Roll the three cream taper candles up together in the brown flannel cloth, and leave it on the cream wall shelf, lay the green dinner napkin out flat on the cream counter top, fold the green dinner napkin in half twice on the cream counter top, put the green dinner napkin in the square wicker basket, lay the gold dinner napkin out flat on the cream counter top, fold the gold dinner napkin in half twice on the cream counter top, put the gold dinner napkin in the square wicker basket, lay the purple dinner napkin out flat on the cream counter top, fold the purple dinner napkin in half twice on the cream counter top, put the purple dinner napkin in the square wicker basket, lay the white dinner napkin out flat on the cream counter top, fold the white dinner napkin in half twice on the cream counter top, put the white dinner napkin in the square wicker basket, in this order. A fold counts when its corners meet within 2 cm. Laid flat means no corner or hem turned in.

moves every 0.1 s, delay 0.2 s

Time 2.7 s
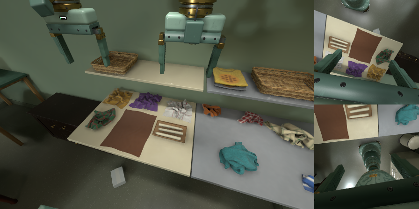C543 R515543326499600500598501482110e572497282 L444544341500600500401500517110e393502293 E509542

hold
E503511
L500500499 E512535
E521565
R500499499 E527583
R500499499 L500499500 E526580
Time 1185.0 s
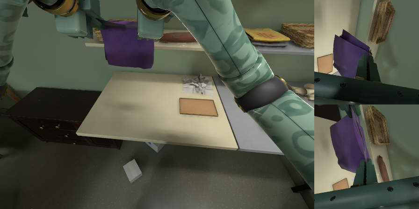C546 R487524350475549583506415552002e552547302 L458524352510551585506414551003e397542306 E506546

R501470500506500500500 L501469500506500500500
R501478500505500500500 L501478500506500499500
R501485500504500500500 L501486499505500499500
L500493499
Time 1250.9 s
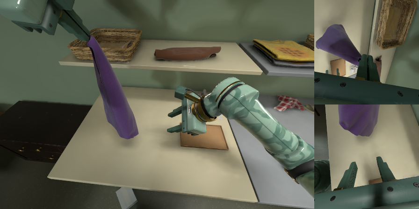C546 R508593315446579528511474596046e593588275 L455527327507579561520439577002e383499278 E506546

hold
hold
hold
hold
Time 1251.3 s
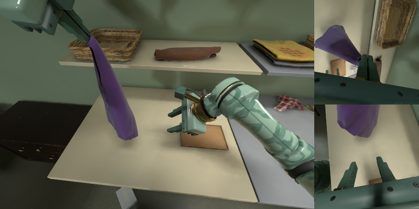C546 R508593315446579528511474596046e593588275 L455527327507579561520439577002e383499278 E506546

hold
hold
hold
hold
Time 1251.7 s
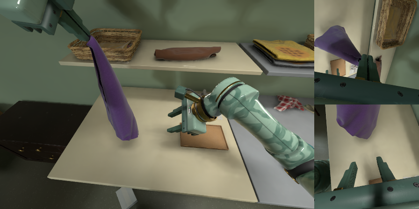C546 R508593315446579528511474596046e593588275 L455527327507579561520439577002e383499278 E506546

hold
hold
hold
hold
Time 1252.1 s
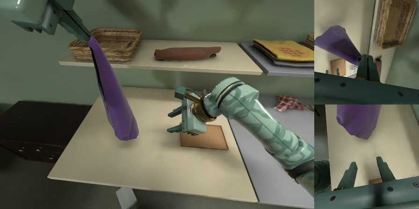C546 R508593315446579528511474596046e593588275 L455527327507579561520439577002e383499278 E506546

hold
hold
hold
R499499499500500502500 L500500499500497498500e500496496
R497497499499499504497 L500500499500494496500
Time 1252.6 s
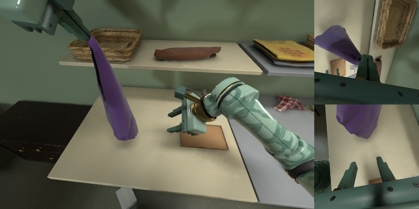C546 R508593315446579528511474596046e593588275 L455527327507579561520439577002e383499278 E506546

R496495500499499505500 L500499499499492494500
R494493500500499506500 L500499499499492493500
R492492500500499507500e494508497 L500499500499491493500
R491490499499499507500e493507499 L500500500499489493500
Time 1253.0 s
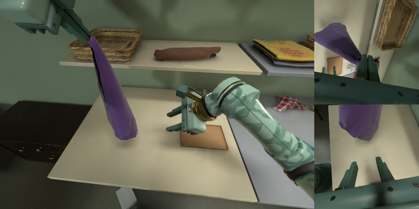C546 R506591315441576527511475596043e593589274 L455527327507579561508439579002e384498276 E506546

R490488499499499507500 L500500499499489492500
R489487500499498508500 L500499499499489491500
R487486500499498509500 L499499500498488491500
R486485500499499509500 L500500500498487491500
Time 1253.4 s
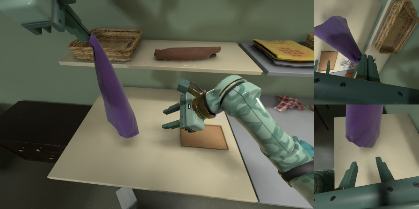C546 R502587315433570525512477597043e590592273 L456527327506579561489440579002e384497275 E506546

R486484499499499509500 L500500499499488490500e500501501
R486483499499498509500 L500499499499488490500
R485483500499498509500 L499499500498488491500e500501502
R485483500499499509500 L500500500498488491500e501503504
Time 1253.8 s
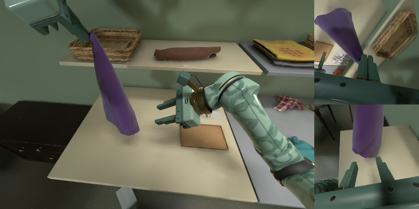C546 R496580315423560522513481597043e586593274 L455527327506580560467445577002e384496275 E506546

R486482500499499509500 L501500499499489492500
R486482500499498510500 L500499499499490492500
R486482499500498510500e484507500 L500499499499490493500
R486483499500499509500e483507500 L500500499499491493500
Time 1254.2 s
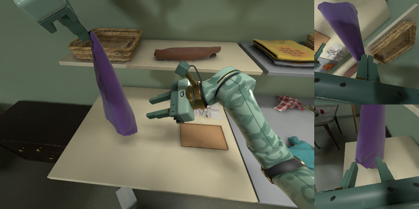C546 R490573316416550519513484598043e581594276 L456527327506581559447453571002e384497275 E506546

R486484500499499509500e484505500 L500500500499492494500
R487484500499499509500e486505500 L500500500499494495500
R488485499499499509500e486505500
R489486499499499508497e487504499 L500499499500499499500
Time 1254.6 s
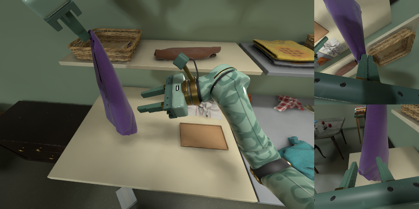C546 R484566316409538517512486598043e575597276 L455527327506581558434460563002e384496275 E506546

R491487500499499508500e488504498
R492489500499499507500e489504498
R493490499500499507500e489505498
R494492500500499506500e491505497
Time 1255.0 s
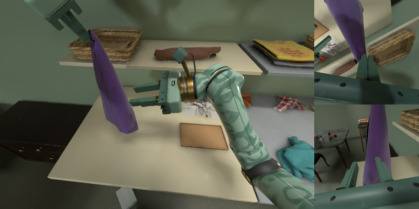C546 R480560316405527515512489599040e569599276 L456527327507581558432461562002e384496274 E506546

R496494500499499505500e492504496
R498496499499499504500e494504496
R499498499500500503500e497503497
hold
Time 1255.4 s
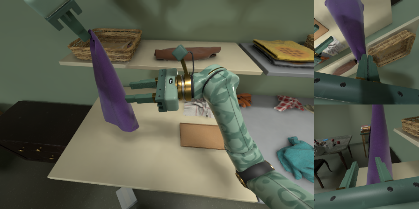C546 R477557316403519513511491599040e565601275 L456527327507581558433461563002e384496274 E506546

hold
hold
hold
hold
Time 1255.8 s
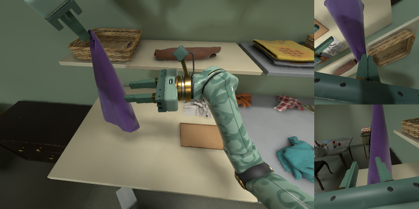C546 R477557316402517513512491599040e565601275 L456527327507581558433461563002e384496274 E506546

hold
hold
hold
hold
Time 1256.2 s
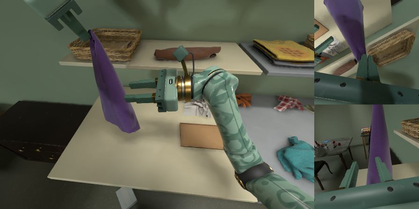C546 R477557316402517513512491599040e565601275 L455527327507581558433461563002e384496274 E506546

hold
hold
hold
hold
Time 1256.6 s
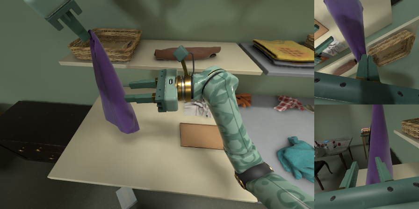C546 R477557316402517513512491599040e565601275 L455527327507581558433461563002e384496274 E506546

hold
hold
hold
hold
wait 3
